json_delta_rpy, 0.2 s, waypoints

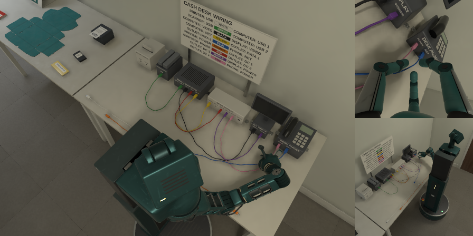R 261 545 89, 3 80 -59, 91 23 36, 27, tips 0 -21 152, 19 11 152, -19 11 152. Base. Camera 221 -151 1292, -35 40 -85, 78 63 -3

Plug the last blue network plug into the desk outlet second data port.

{"arm": {"position": {"x": -128.1, "y": -78.4, "z": 1.0}, "rotation": {"roll": -5.1, "pitch": 19.6, "yaw": -3.4}, "thumb": {"thumb_x": 0.0, "thumb_y": -0.1, "thumb_z": 0.0}, "index": {"index_x": 0.3, "index_y": -0.1, "index_z": 0.0}, "middle": {"middle_x": 1.0, "middle_y": -0.7, "middle_z": 0.0}}, "base": {"forward": 0.1, "left": 0.0, "turn_left": 0.0}}
